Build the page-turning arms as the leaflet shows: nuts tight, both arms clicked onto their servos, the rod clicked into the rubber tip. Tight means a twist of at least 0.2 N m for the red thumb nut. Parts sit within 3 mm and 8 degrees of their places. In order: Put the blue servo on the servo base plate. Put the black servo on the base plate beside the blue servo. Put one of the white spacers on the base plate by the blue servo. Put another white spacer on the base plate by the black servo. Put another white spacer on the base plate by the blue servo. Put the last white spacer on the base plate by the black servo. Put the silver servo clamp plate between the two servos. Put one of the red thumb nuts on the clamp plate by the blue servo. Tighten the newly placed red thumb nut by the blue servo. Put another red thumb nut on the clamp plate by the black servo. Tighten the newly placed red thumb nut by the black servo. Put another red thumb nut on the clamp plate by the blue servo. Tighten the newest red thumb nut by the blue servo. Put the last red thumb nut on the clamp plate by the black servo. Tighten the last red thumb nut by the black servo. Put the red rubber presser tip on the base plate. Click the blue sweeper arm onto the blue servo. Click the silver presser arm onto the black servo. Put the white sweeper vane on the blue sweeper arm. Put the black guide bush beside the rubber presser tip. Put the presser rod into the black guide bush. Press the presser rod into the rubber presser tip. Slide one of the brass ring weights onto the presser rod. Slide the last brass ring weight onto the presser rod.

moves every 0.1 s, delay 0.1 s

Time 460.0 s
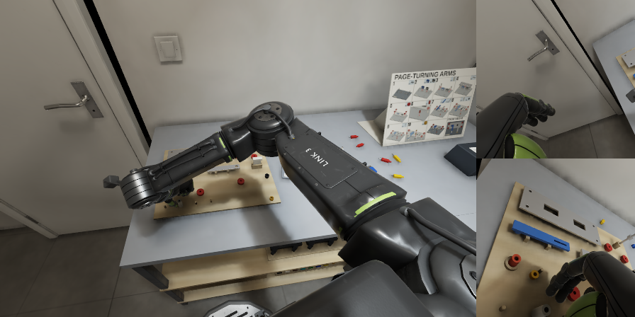C545 R451625335500600500522500598025t515527625i523567625m506567625r490540566l478539560e515554330 L400544286499600500540500408096t515512623i521394624m504394625r487393622l472396602e383506193 E477546

R501505500500499501500
hold
hold
hold
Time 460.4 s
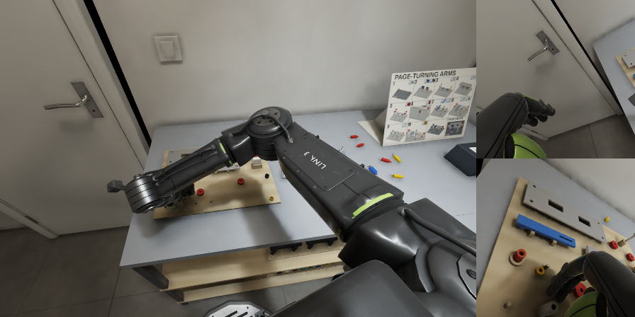C545 R451628335500600500521501598025t515527625i523567625m506567625r490540566l478539560e516556330 L400544286499600500540500408096t515512623i521394624m504394625r487393622l472396602e383506193 E477546

Rt500506500i500495500m500495500
hold
Rt500506500i500495500m500495500
Rt500505500i500495500m500495500
Rt500505500i500495500m500495500
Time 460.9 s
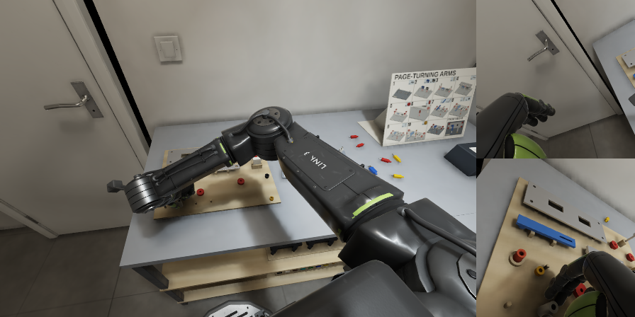C545 R451628335500600500521501598014t515533625i523562625m506562625r490540566l478539560e516556330 L400544286499600500540500408096t515512623i521394624m504394625r487393622l472396602e383506193 E477546

Rt500505500i500495500m500495500
Rt500506500i500494500m500494500
Rt500500499i500499500m500494500
Rt500506498i500498499m500498499l500500499
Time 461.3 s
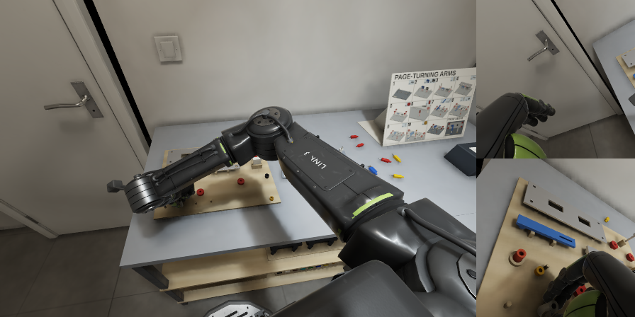C545 R451628335500600500521501598007t515535625i524557626m506557626r490540566l478539560e516556330 L400544286499600500540500408096t515512623i521394624m504394625r487393622l472396602e383506193 E477546

Rt501509497i499498499m500499498r500500497l501500497
Rt500509498
Rt500506498r500500497
Rr500501498l500501498
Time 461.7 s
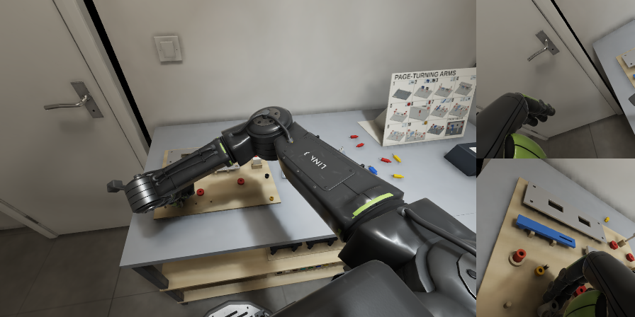C545 R451628335500600500521501598006t515537625i524557626m506557626r490540564l479539558e516556330 L400544286499600500540500408096t515512623i521394624m504394625r487393622l472396602e383506193 E477546

Rr500501498
hold
R502498499
R502496499
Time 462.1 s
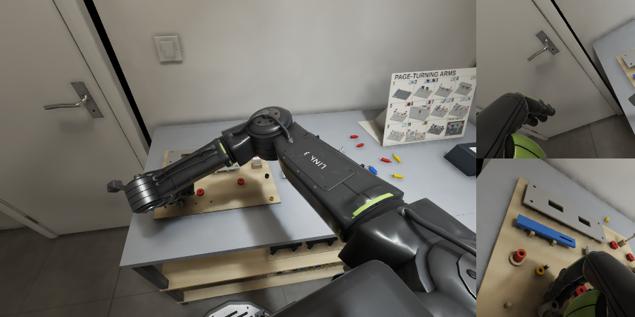C545 R451628335500600500521501598006t515536624i524557626m507557626r490541561l479540556e516556330 L400544286499600500540500408096t515512623i521394624m504394625r487393622l472396602e383506193 E477546

R503487500500501500500t501505499m500497499r500501499l500501499
R507474502500502500500e506482504
R520474506500504500500i500496498
R537485511500508500500t501506498r500500499
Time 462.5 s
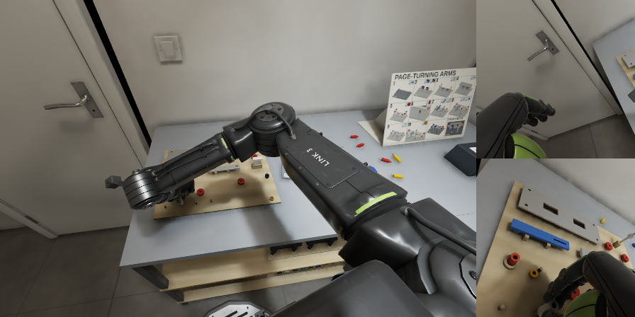C545 R452623335500600500522501598006t515536625i524557626m507557626r490541561l478541555e517552331 L400544286499600500540500408096t515512623i521394624m504394625r487393622l472396602e383506193 E477546

R547494515500511500500
R550497516500512500500t501507498l501500499e537497509
R550497515500512500500i499497499m499497498e538495507
R549497515500512500500r500501499e539495505
